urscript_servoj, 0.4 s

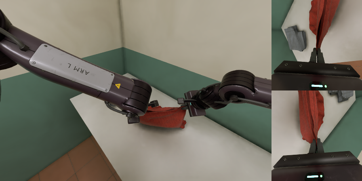R joints 125 63 -121 122 -60 -10 46, 526 -235 240, 53 9 -85, 83 15 53, 3. L joints 132 10 -119 119 -66 -3 114, 476 40 240, 53 9 -85, -83 -15 -53, 3. Torso joints 737. Base. Head 3 39. Camera 141 2 659, 77 4 -63, 5 -100 0
servoj([2.1830, 1.1010, -2.1116, 2.1304, -1.0536, -0.1824, 0.8035]) # right
rq_move(248) # right
servoj([2.2972, 0.1731, -2.0768, 2.0688, -1.1599, -0.0489, 1.9904]) # left
rq_move(249) # left
set_torso([0.737])
set_base([0.000, 0.000, 0.0000])
set_head([0.0516, 0.6821])

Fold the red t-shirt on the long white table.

servoj([2.1542, 1.0287, -2.0980, 2.0662, -1.0355, -0.1738, 0.8151]) # right
rq_move(241) # right
servoj([2.2994, 0.1998, -2.1205, 2.0372, -1.1239, -0.0545, 1.9292]) # left
rq_move(255) # left
set_base([-0.015, -0.009, 0.0012])
set_head([0.0497, 0.6842])
